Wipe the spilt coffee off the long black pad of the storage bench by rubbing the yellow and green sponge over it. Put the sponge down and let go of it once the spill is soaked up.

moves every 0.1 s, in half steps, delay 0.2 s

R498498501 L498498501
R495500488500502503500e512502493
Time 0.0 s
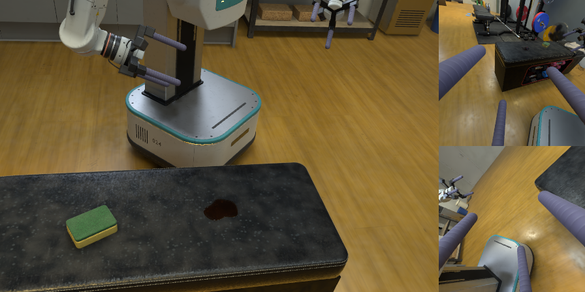C539 R484632489592537511514492401116e453517506 L601623562473525407409462517116e619565710

R490504469500506506500e527506483
R482512447502512512500e548514470
R474516422503516516500e567522459
R470518408503518519500e576528454
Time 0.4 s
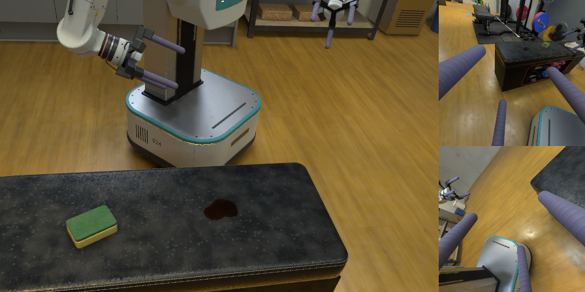C539 R483633485591540508511493401116e456518505 L601623562473525407409462517116e619565710

R467522402502522522500e563528463
R466524400504524523500e542522475
R463524400504524523500e529518481
R465524402503524526500e530518483
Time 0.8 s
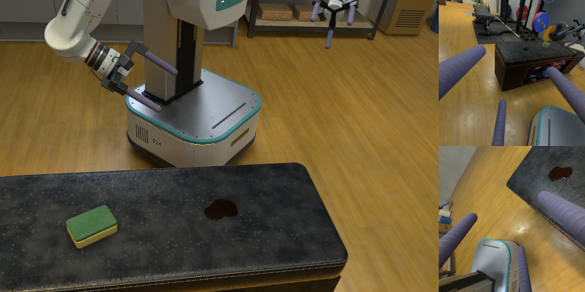C539 R476638464584554496498497400116e471523496 L601623562473525407409462517116e619565710

R465526402502526527500e536518483
R466524406502528527500
R464524410502528527500
R465524415503526529500
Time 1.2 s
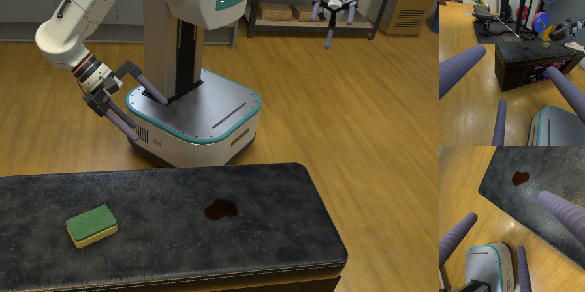C539 R468644442571569484480498402116e477528491 L601623562473525407409462517116e619565710

R466526422505526527500
R468524428502528527500
R469524432502528527500e555536485
R470524439503526529500e560542484
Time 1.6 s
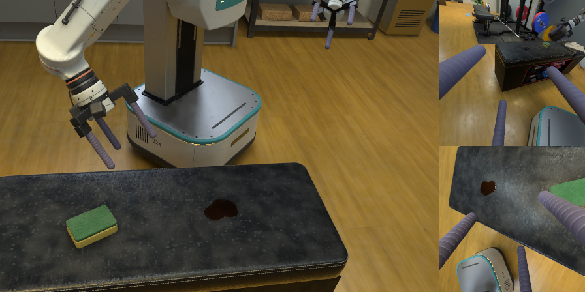C539 R461650423551582475462496408116e484533487 L601623562473525407409462517116e619565710

R471524443503526529496e558544485
R472522448502526527500e558546488
R473522455502526527491
R475522461503526529500
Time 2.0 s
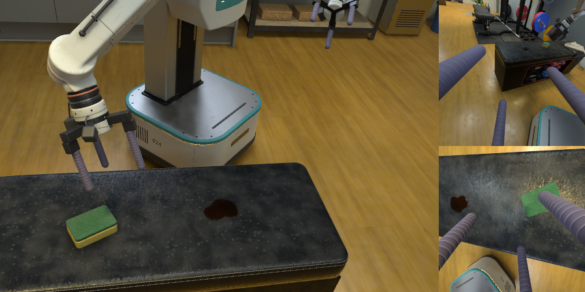C539 R454656410528591470446489416116e496542484 L601623562473525407409462517116e619565710

R476522465503526529496
R478522471503526529500
R479520475505526527496
R482520481503526526500e555574501
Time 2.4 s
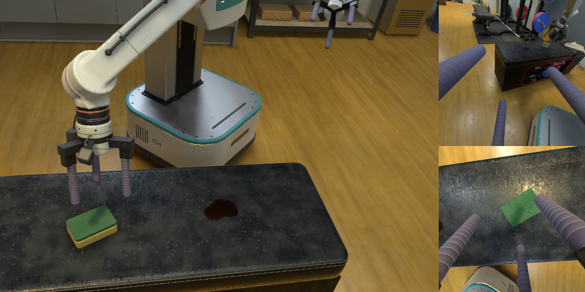C539 R449661401503595470434479428103e507553482 L601623562473525407409462517116e619565710

R484520487502524527500
R486518493502522524500
R489512496503518519500
R492506499502512512500
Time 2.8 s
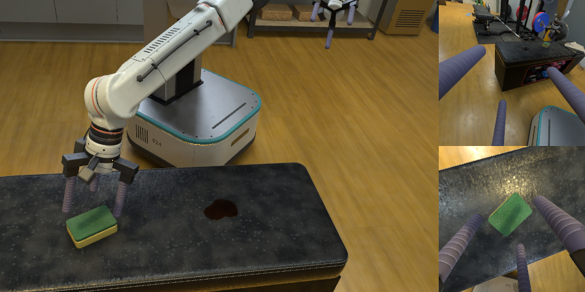C539 R446667397478594475427467440099e518568481 L601623562473525407409462517116e619565710

R497502500500504506500
hold
hold
R500496503
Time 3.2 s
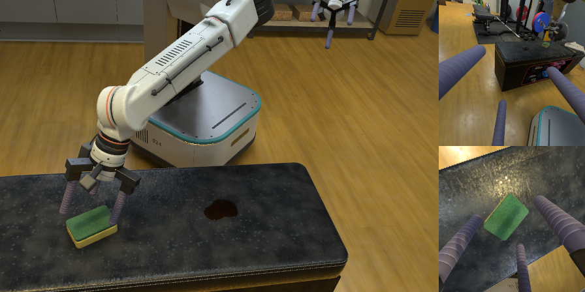C539 R444668396470593478425462445099e522576482 L601623562473525407409462517116e619565710

hold
hold
R498494504
hold
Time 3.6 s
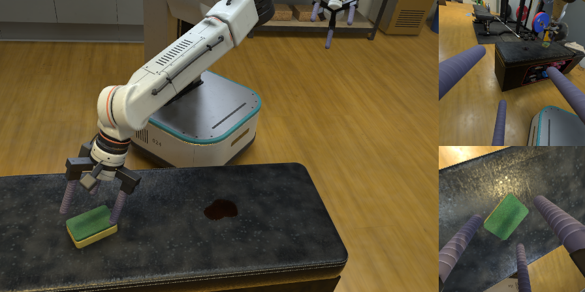C539 R444668397470593478425462445099e522576482 L601623562473525407409462517116e619565710

hold
hold
R496518498
R493538495
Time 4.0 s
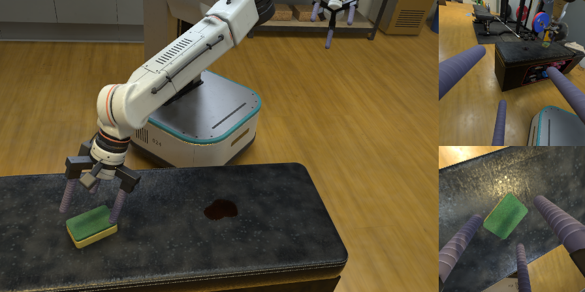C539 R444668397470593478425462445099e522575482 L601623562473525407409462517116e619565710

R491544495
R493538495e492534491
R495530497
R497520497500500500490
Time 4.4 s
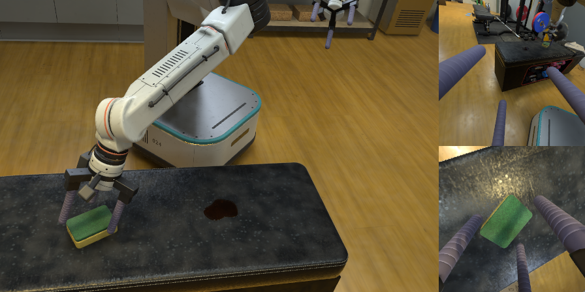C539 R443676396470593478425463445099e520579480 L601623562473525407409462517116e619565710

R497512500
R498506501499500498460
R500502500499500498461
hold
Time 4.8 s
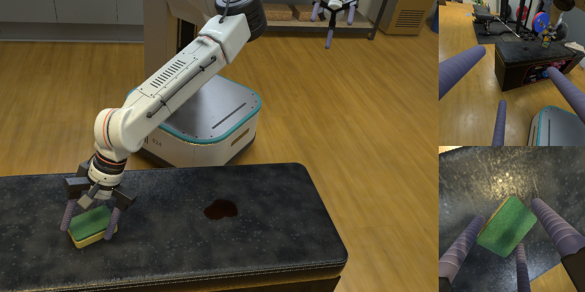C539 R442681395470593478425463445084e519584479 L601623562473525407409462517116e619565710

R498498501
hold
hold
R507482502498496501500
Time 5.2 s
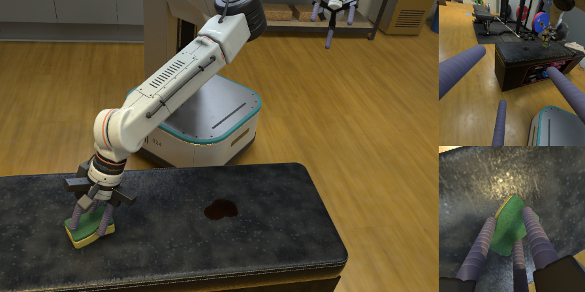C539 R442681395470593478425463445052e519584479 L601623562473525407409462517116e619565710

R517466504498490501500
R532462510498480501500
R543468514498470501500e535468526
R558476516498464501500e538468530
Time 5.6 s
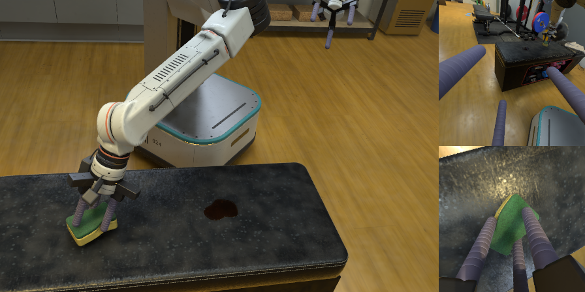C539 R445676396471592475429462441052e521581480 L601623562473525407409462517116e619565710

R569482520498464501500e540464535
R580486524497464500500e543468539
R587490526497464500500
R594492528498466501500
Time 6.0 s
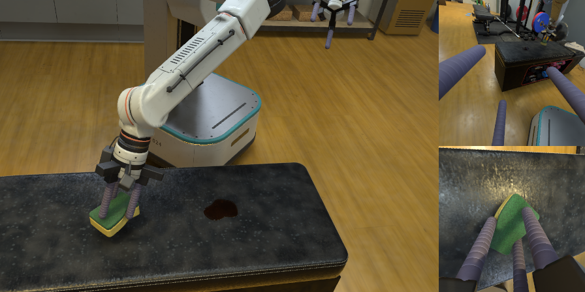C539 R459672400478592467447460425052e529572487 L601623562473525407409462517116e619565710

R598496530498466501500e548482551
R598500530498468501500e546488552
R599504531500470500500e542492551
R599504531499470498500e540494550
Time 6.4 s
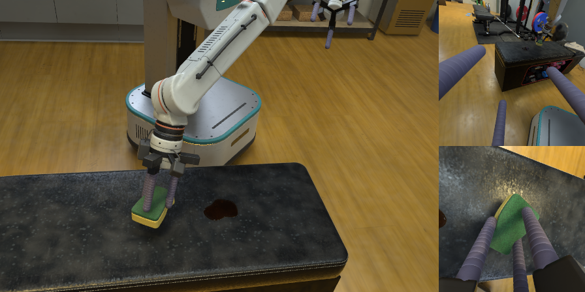C539 R477671405485591461467458416052e539566498 L601623562473525407409462517116e619565710

R598504530497472500500e535492551
R595506530498472501500e534498550
R591506528500474500500e530504545
R573506525500480500500e524504538
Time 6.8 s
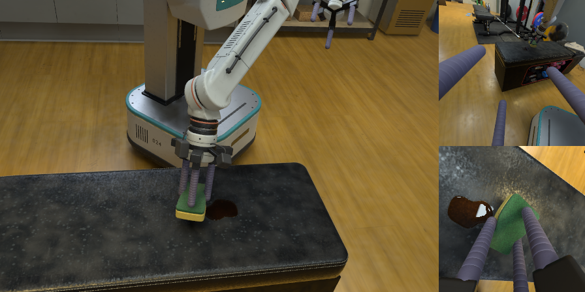C539 R503672412495590457489456411052e548564510 L601623562473525407409462517116e619565710

R552504519500486500500e515502527
R529502510499492498500e507504512
hold
hold
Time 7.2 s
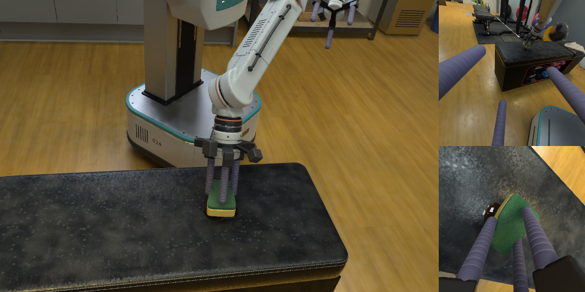C539 R517673417500590456502456410052e554564519 L601623562473525407409462517116e619565710

R497500500502500499500
hold
hold
hold
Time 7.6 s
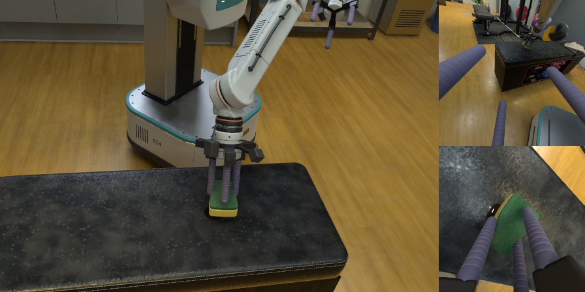C539 R518674417501590456503456410052e554564519 L601623562473525407409462517116e619565710

hold
R499498498
R499500498
hold
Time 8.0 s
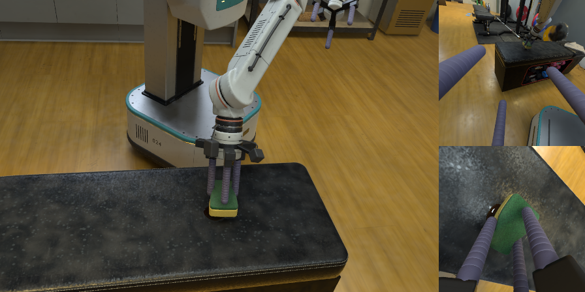C539 R518674417501590456502456410052e554564519 L601623562473525407409462517116e619565710

hold
hold
R497516500
R498532501
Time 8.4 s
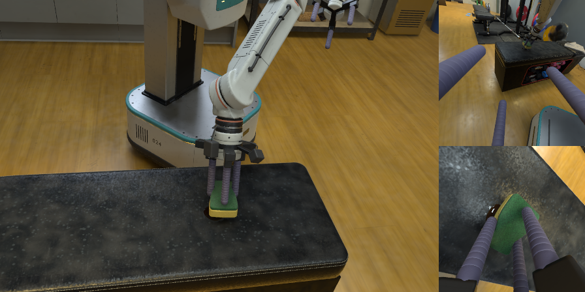C539 R518674417501590456502456410052e554564519 L601623562473525407409462517116e619565710

R500528500498500501500
R500514500
R498506501
R498506501
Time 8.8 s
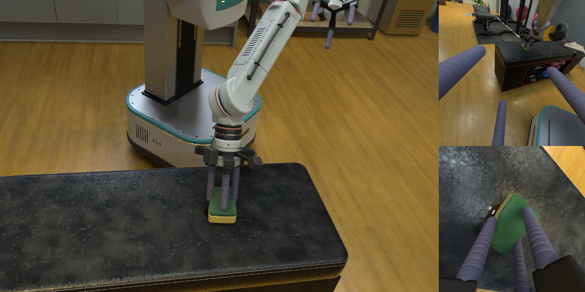C539 R518679417501590456503456410052e554567517 L601623562473525407409462517116e619565710

R497506500
R494504500501500502500
R486502502501500507500e507516505
R476500502499500508500e509518508
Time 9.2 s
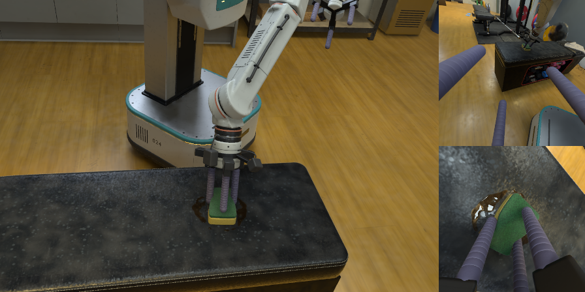C539 R517680417501590456503456410052e554568517 L601623562473525407409462517116e619565710

R469498500497500505500
R469498494496500501500
R479498484495500491500
R491500474497500481500
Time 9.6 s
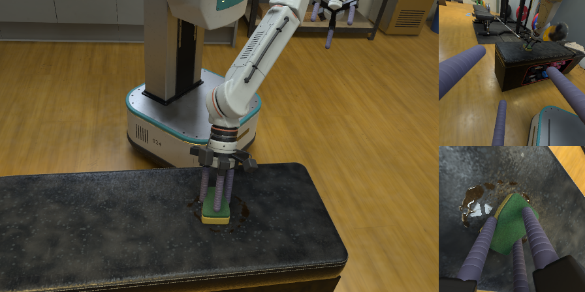C539 R513680417497589455505455411052e555570517 L601623562473525407409462517116e619565710

R509500477501500483500
R526498484505500488500
R538498492e496498495
R537500500503500497500e509506511
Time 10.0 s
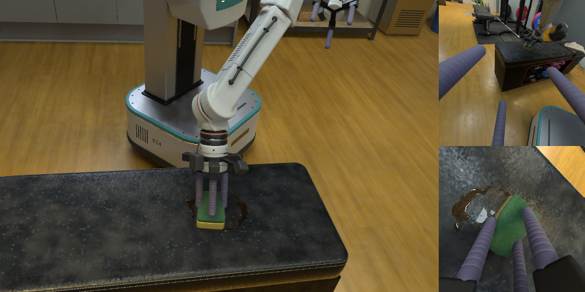C539 R512680412506589455500455411052e550568510 L601623562473525407409462517116e619565710

R539500506
R539500512501500502500
R535500520501498504500
R532500526502498506500
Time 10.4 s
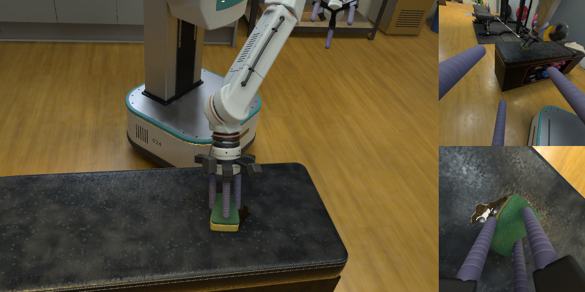C539 R521681412507590457499457410052e551567511 L601623562473525407409462517116e619565710

R523500533502500506500
R514500538502502509500
R500498537500500516500e516492538
R487498532495500519500e510488531
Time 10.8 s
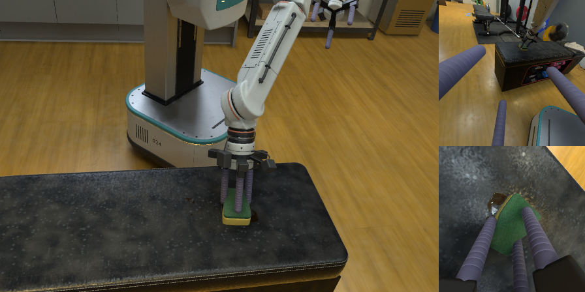C539 R527681418503591458502458409052e555567518 L601623562473525407409462517116e619565710

R466498518496500517500e499484508
R447498505498500510500e486478483
R436500496498500504500e475478464
R430500491
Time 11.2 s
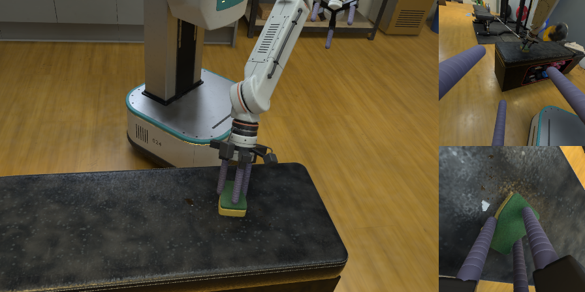C539 R522680424492589456507456410052e557564524 L601623562472525407409462517116e619565710

R429498487498500501500
R426500481497500500500
R429500468495500494500e475514451
R439500455494500487500e467518442
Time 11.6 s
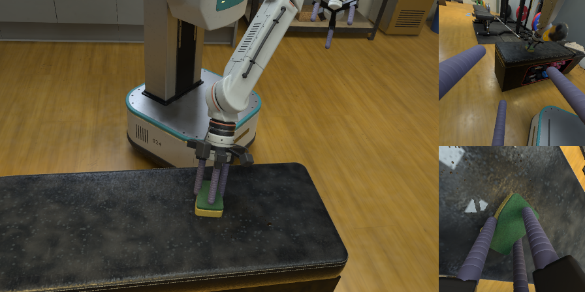C539 R508680421491589455508455411052e551560516 L601623562473525407409462517116e619565710

R463500440495500478500
R489500434498500476500
R525498440502500477500
R558498451507498481500e468494472
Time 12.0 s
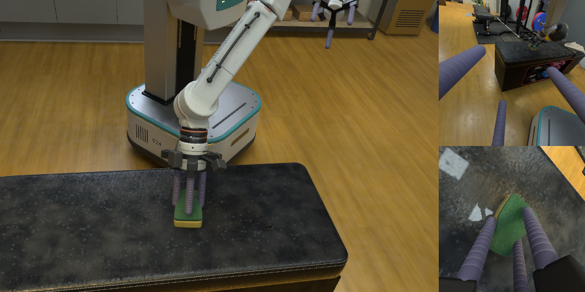C539 R497680411502588452502452412052e543562503 L601623562473525407409462517116e619565710

R579496473507498489500e499500498
R587500498505500496500e525506521
R591498512502500499500e537506534
R586498522501500502500e539504540
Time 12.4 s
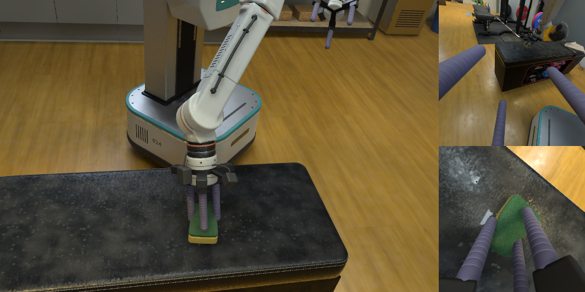C539 R510680402512589456497456410052e535560496 L601623562473525407409462517116e619565710

R584498532503500503500e540504545
R580500540503500503500e542504551
R566502554502498509500e546506561
R552500566503498513500e550508573
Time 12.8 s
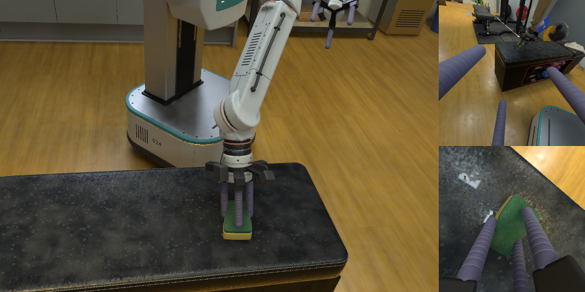C539 R529680407510590458498458409052e544561505 L601623562473525407409462517116e619565710

R529500575501500517500e547506578
R503500576498502523500e532492570
R469498560497500521500e509476539
R440498537496500517500e488466505
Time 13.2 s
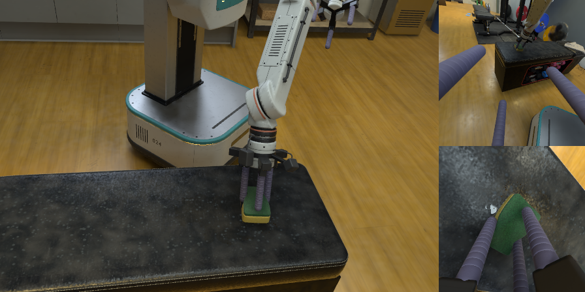C539 R539681422499591458503458409052e554561521 L601623562473525407409462517116e619565710

R423500515496500508500e471464472
R418500498497498503500e467474457
R412500488e473490455
R411500481e476502455
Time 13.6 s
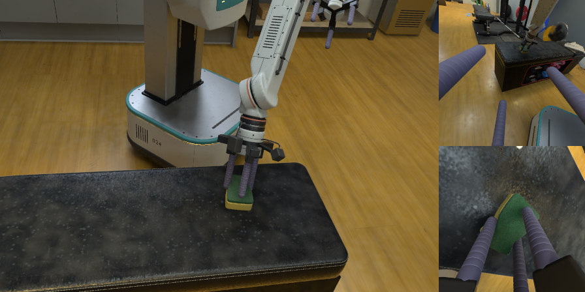C539 R526680429491589455508456411052e552553524 L601623562472525407409462517116e619565710

R413500474499500498500
R415500470496500495500
R423494458496500493500
R431488446498500491500e457506439
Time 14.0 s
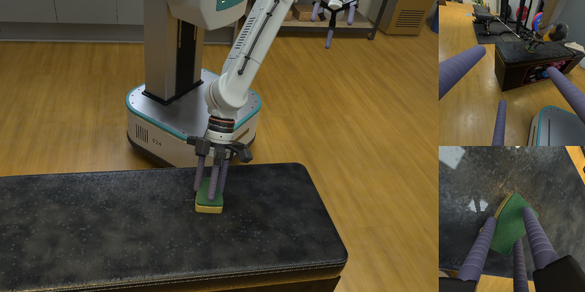C539 R507680424492589454508455411052e546553514 L601623562473525407409462517116e619565710

R434482443501500492500e443494438
R429476447504500492500e434488440
R425476448504500492500e432492444
R422482451502500493500e435502447
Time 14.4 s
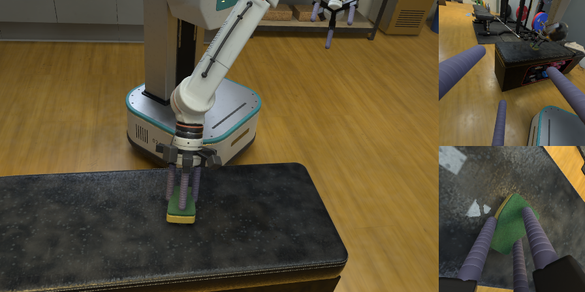C539 R491678413497589454505455411052e536553501 L601623562473525407409462517116e619565710

R430492457
R446496467
R469498482500500500500
hold
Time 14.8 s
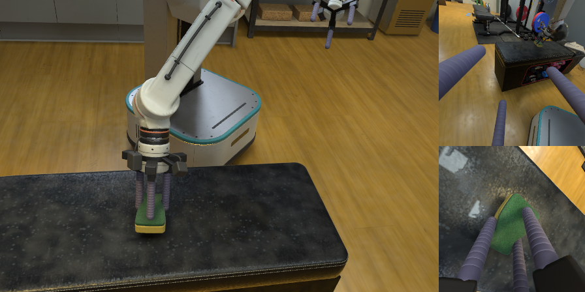C539 R475675402501590456503456410052e522553489 L601623562473525407409462517116e619565710

R500496500
hold
hold
hold
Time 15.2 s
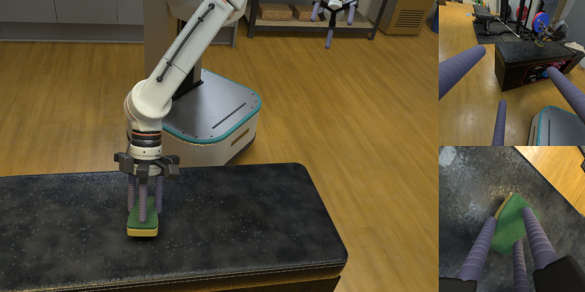C539 R473675401501590456503456410052e518554487 L601623562473525407409462517116e619565710

hold
hold
hold
hold
